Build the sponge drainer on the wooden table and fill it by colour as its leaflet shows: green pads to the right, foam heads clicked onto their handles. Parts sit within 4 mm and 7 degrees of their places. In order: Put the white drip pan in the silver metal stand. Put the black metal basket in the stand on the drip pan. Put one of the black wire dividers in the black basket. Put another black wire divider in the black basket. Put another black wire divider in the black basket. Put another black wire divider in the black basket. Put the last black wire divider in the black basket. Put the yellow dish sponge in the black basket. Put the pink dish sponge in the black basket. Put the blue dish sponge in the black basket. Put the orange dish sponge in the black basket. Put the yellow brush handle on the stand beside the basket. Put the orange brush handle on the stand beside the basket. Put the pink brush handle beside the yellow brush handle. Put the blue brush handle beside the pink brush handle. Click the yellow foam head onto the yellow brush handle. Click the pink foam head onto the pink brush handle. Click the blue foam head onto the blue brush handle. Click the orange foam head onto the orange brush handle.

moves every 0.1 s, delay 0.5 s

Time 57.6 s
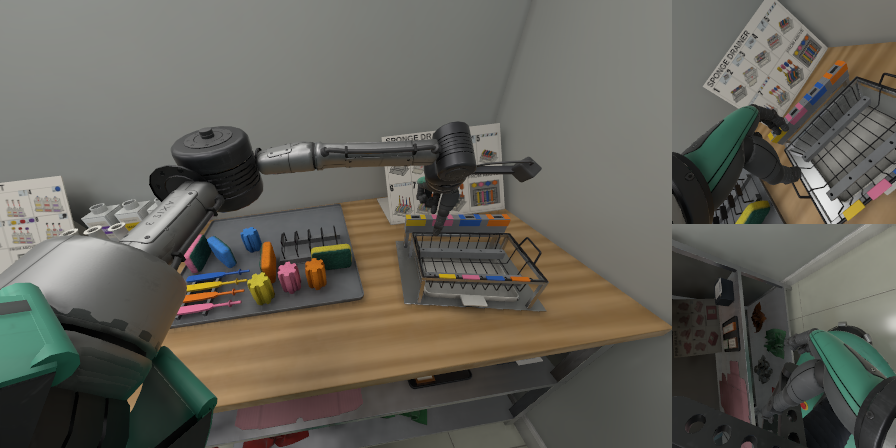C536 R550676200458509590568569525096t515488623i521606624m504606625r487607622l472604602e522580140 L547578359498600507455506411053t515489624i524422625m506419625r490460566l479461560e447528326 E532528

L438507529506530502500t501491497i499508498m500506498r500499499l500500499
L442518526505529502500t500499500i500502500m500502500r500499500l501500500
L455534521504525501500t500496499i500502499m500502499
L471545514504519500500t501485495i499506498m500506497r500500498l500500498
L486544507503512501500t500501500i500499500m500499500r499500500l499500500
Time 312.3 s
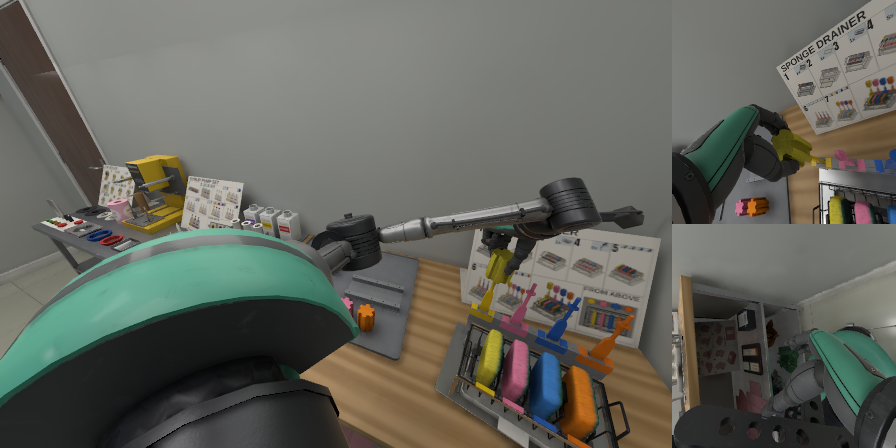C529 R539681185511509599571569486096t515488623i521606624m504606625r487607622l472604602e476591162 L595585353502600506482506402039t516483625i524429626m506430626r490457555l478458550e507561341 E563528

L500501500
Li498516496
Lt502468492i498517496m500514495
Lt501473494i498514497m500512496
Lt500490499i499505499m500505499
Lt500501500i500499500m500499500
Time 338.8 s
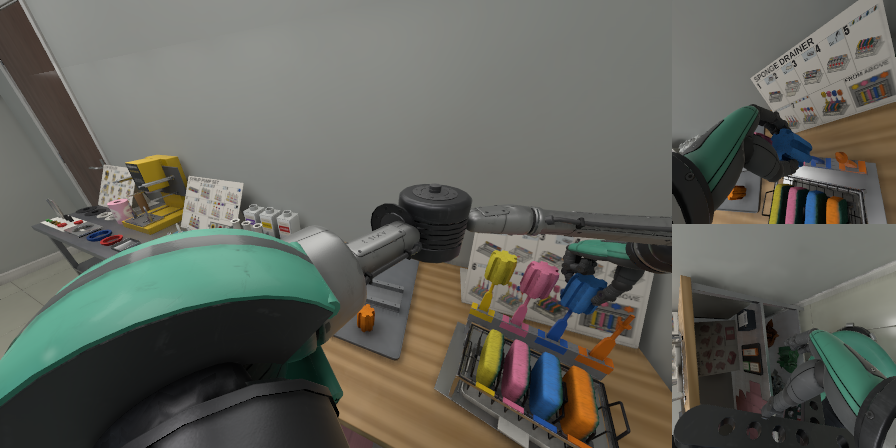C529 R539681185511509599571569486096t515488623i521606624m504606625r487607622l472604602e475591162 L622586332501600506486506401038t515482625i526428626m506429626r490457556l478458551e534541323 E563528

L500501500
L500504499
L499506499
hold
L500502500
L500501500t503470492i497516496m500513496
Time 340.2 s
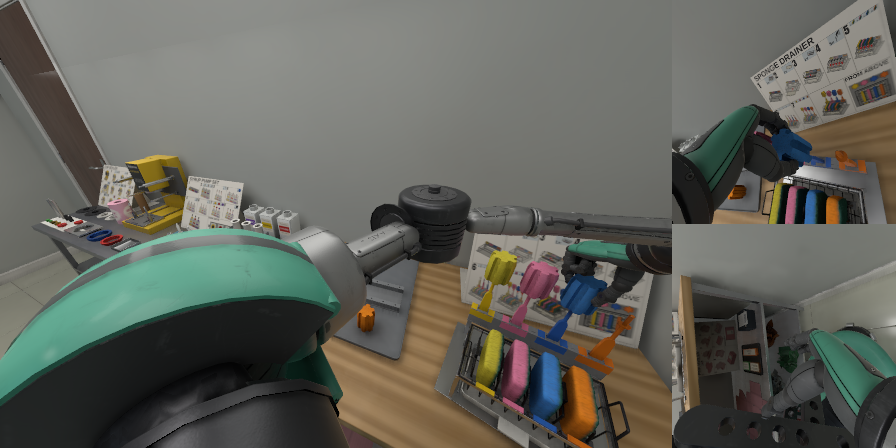C529 R539681185511509599571569486096t515488623i521606624m504606625r487607622l472604602e476591162 L622587332501600506486506401040t515483625i525428626m506428626r490457556l478458551e534542324 E563528

Lt500507499i499491499m500491499r500502504l500501504
Lt500509499i499489499m500488499r500501503l500501503
Lt500505500r500502506l501502506
Li499496500l501500503
Lr500500504l500500503
Lr500500502l500500502
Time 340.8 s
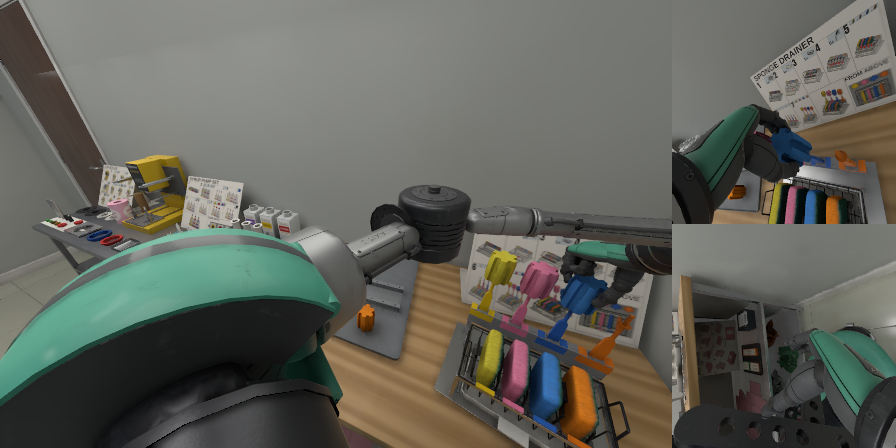C529 R539681185511509599571569486096t515488623i521606624m504606625r487607622l472604602e475591162 L622587332501600506486506401048t515487625i525423626m506424626r490457556l478459551e534542323 E563528

L500493500r500500502
L500483500r500500502
L500468500500501500500r500500502l501500501e501483499
L500456500e500478498
L493450503500506500500r500501501e489477509
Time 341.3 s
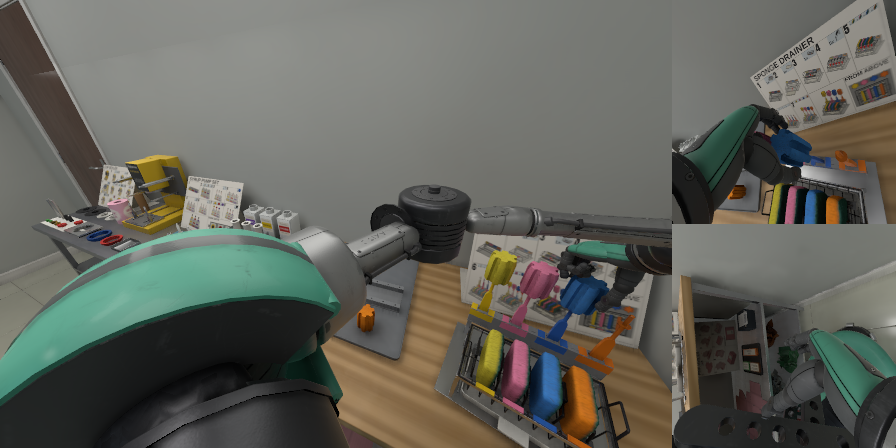C529 R539681185511509599571569486096t515488623i521606624m504606625r487607622l472604602e475591162 L622587332501600506486506401065t515493625i524413625m506413625r490459563l478460557e534542323 E563528

L481453506500512500500e477480523
L464472513500520500500l500501501
L450497517499525500500
L441516519499528500500
L439521518499528500500
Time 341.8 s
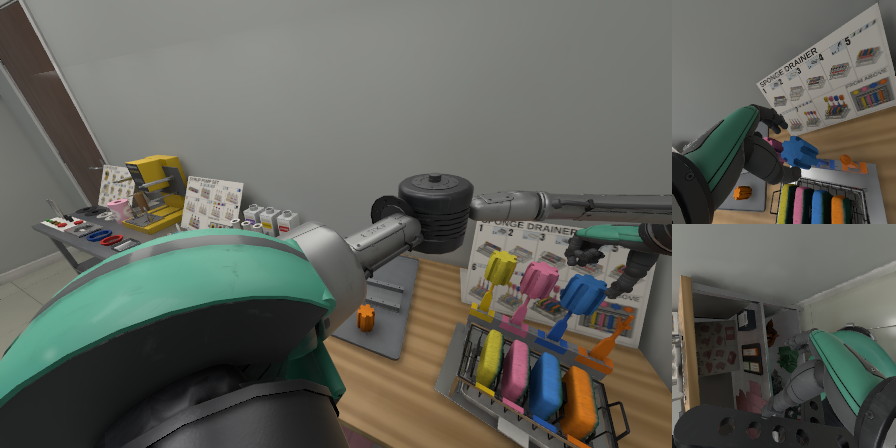C529 R539681185511509599571569486096t515488623i521606624m504606625r487607622l472604602e475591162 L622573332501600506485506401065t515493625i524413625m506413625r490459566l479460559e533534324 E563528

L439522517500528501500
L440523517500529501500
L440522518499529501500
L439522518499528501500
L440522518499528500500
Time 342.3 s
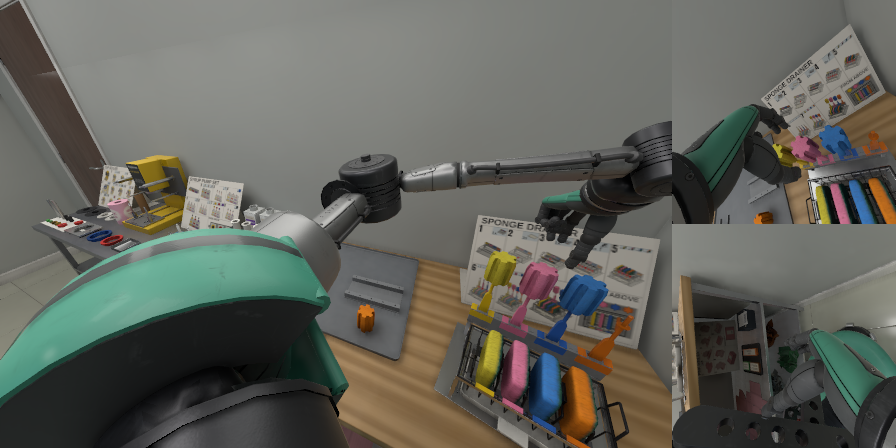C529 R539681185511509599571569486096t515488623i521606624m504606625r487607622l472604602e476591162 L601568339504600505449506414065t515493625i524413625m506413625r490460566l479461560e502537346 E563528

L440522518499529500500
L440522518499529500500
L440522518499528500500e440499471
L441523519500528500500e452501471
L442524519499528500500e463503474
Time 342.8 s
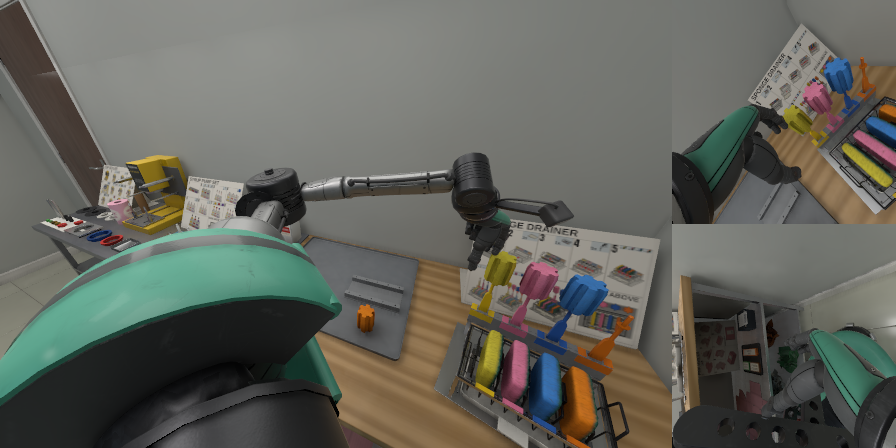C529 R539681185511509599571569486096t515488623i521606624m504606625r487607622l472604602e476591162 L571579348505600504414506449065t515493625i524413625m506413625r490460566l479461560e459541349 E563528

L445530518499527500500e475502480
L449538516499526500500e482505485
L458548513500522500500
L469555509500518500500
L482558505500513501500
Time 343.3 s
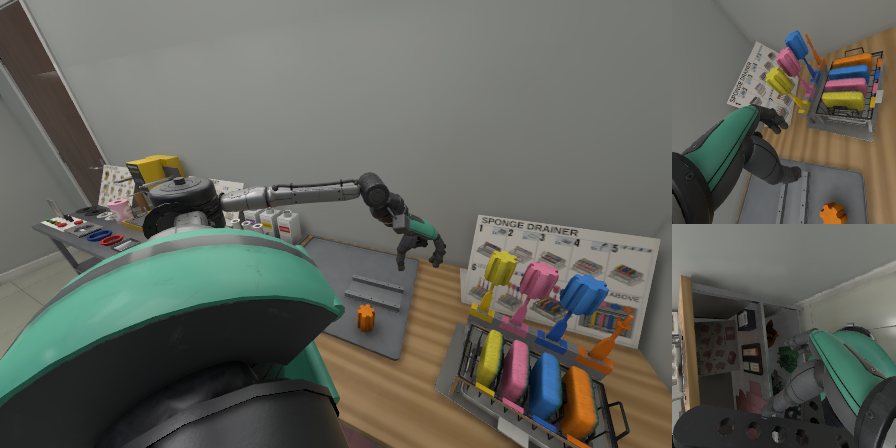C529 R539681185511509599571569486096t515488623i521606624m504606625r487607622l472604602e476591162 L541590357506600501400506496065t515493625i524413625m506413625r490460566l479461560e431541335 E563528

L491557503500509501500
L497547501500506501500
L499535500
L500519500501502500500
L500508500
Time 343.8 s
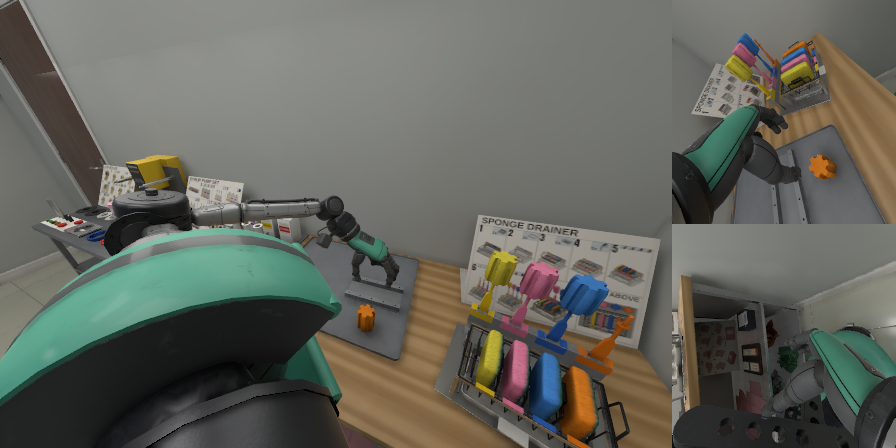C529 R539681185511509599571569486096t515488623i521606624m504606625r487607622l472604602e476591162 L520612363506600498406506534065t515493625i524413625m506413625r490460566l479461560e428543333 E563528

hold
hold
hold
L500507500t500501500i500499500
L500515500500499500500
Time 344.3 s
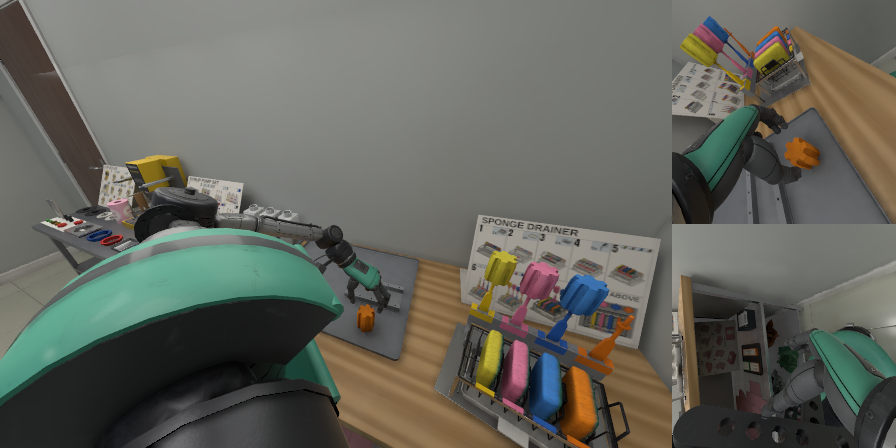C529 R539681185511509599571569486096t515488623i521606624m504606625r487607622l472604602e476591162 L518630363505600498409506541065t515493625i524413625m506413625r490460566l479461560e434544337 E563528

L500520499
L501521499
L500518500
L500514500
L500508500
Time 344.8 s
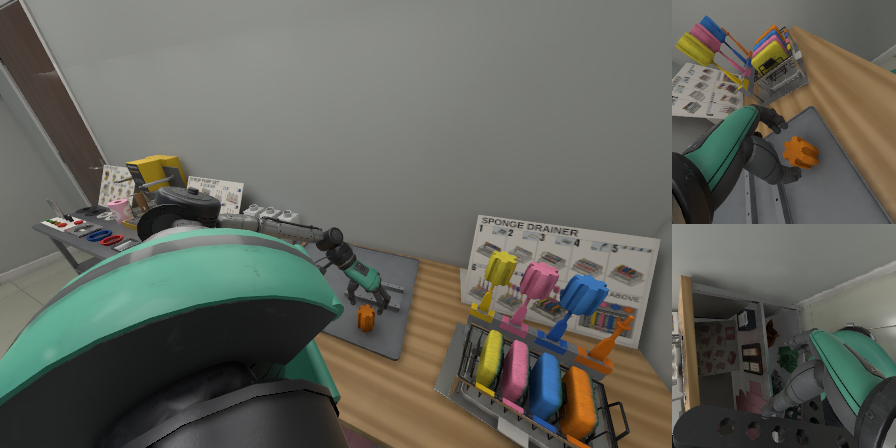C529 R539681185511509599571569486096t515488623i521606624m504606625r487607622l472604602e476591162 L519633363505600498409506541065t515494625i524413625m506413625r490460566l479461560e435544338 E563528

hold
hold
hold
Lt500496500i500505500m500506500
Lt500490500i500511500m500511500
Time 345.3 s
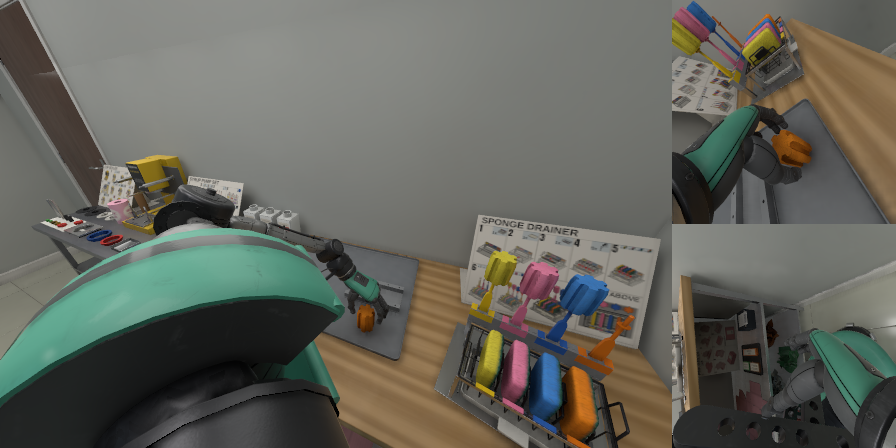C529 R539681185511509599571569486096t515488623i521606624m504606625r487607622l472604602e476591162 L519641363505600498409506541066t515494625i524412625m506413625r490460566l479461560e439545340 E563528

Lt500490500i500512500m501512500
Lt500490500i500512500m501512500
Lt500490500i500512500m500512500
Lt500502500m500499500
Lt501489498i499503499m499503498r500500499l500499499
Lt502476494i499507497m499508496r500500497l501500497
Lt502474494m500510497l501500497
